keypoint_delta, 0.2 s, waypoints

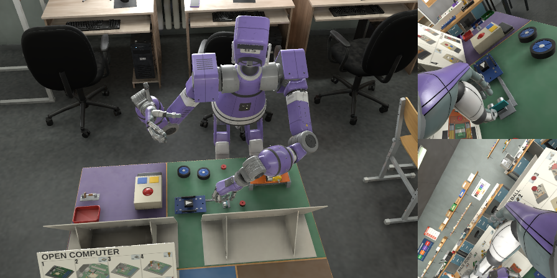R -149 1010 1096, 91 -3 -42, -42 2 -91, 96, tips 15 -12 123, 21 106 124, 4 106 125, -13 107 122. L 57 1305 977, 2 100 0, 100 -2 7, 29, tips 15 -25 124, 23 -69 126, 6 -69 125, -10 -41 66. Base. Camera 1363, -1 70 71, 100 1 0

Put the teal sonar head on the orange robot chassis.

R500500500 L500518503504499501495499500t500500500m500500500r500500499 B500500500
